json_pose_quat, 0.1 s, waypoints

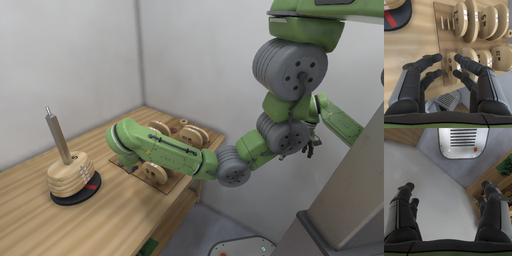R 260 -141 131, 0 0 -100, 0 100 0, 126, tips 18 -74 147, 18 74 147, -18 74 147, -18 -74 147. L 259 554 160, 56 1 -83, 59 -71 39, 22, tips 18 19 146, 18 -19 146, -18 -19 146, -18 18 146. Base. Camera -273 480 637, 82 -20 -53, -19 -98 8
{"right": {"position": [0.260, -0.141, 0.131], "rotation": [0.000, 0.000, -1.000, 0.001], "gripper": 0.126, "thumb": [0.018, -0.074, 0.147], "index": [0.018, 0.074, 0.147], "middle": [-0.018, 0.074, 0.147], "ring": [-0.018, -0.074, 0.147]}, "left": {"position": [0.259, 0.554, 0.160], "rotation": [0.110, 0.882, 0.367, 0.274], "gripper": 0.022, "thumb": [0.018, 0.019, 0.146], "index": [0.018, -0.019, 0.146], "middle": [-0.018, -0.019, 0.146], "ring": [-0.018, 0.018, 0.146]}, "base": [0.000, 0.000, 0.000]}

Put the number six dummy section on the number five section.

{"right": {"rotation": [0.000, 0.000, -1.000, 0.000]}, "left": {"position": [0.271, 0.506, 0.156], "rotation": [0.009, 0.911, 0.380, 0.158], "thumb": [0.018, 0.018, 0.146], "index": [0.018, -0.018, 0.146], "middle": [-0.018, -0.018, 0.146]}}
